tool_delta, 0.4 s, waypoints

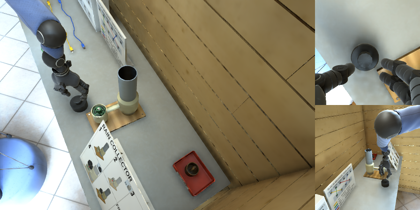R -303 850 514, 4 100 3, 100 -4 -5, 49, tips 0 -36 176, 15 35 178, -15 35 178. Base. Camera 971, 10 87 49, 99 -12 0

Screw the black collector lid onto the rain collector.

R502495511504497495501t500500501i500500500m500500500
